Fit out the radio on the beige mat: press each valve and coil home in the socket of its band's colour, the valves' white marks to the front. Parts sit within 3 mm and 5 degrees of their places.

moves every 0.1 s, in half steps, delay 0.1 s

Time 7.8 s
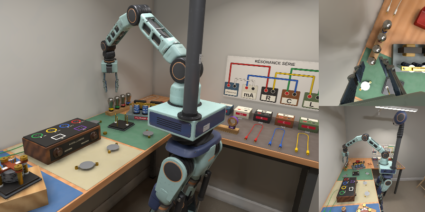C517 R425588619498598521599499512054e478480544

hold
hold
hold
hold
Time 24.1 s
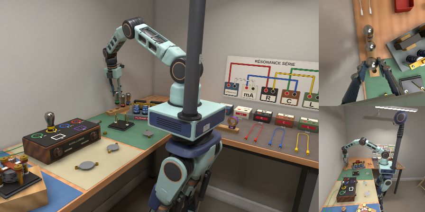C517 R431599630508598520592500461039e471495551

hold
R500472500
R499442498500498500500
R497410492500494500500
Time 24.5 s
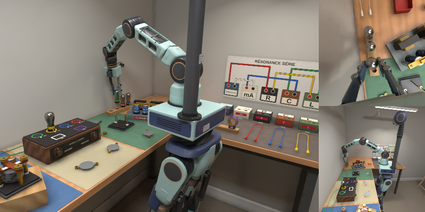C517 R431595630508598520592500461039e472494550

R494394483498488501500
R486382467498476501500
R478390451499464498500
R469410432499450498500
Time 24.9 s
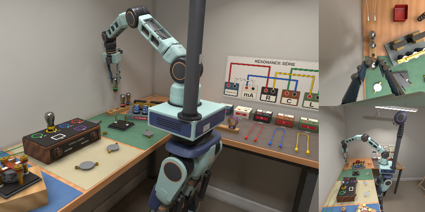C517 R429572625505598520596501474039e477482545

R465438419499438498500
R463464414500434500500
R463484414500436500500
R461496414497434499500
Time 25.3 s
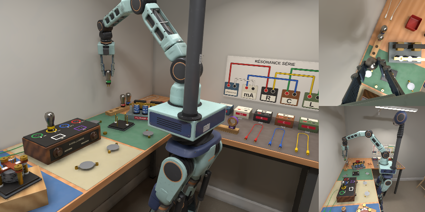C517 R423560610497598522599500513039e484468534

R461500414497434499500
R462502412497434499500
R463500414500434500500
R463500415500434500500
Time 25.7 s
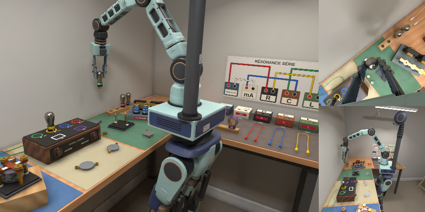C517 R414560589487598517577499563039e489462528

R462500412498434501500
R463500414498434501500
R463500415499434498500
R463500414499434498500
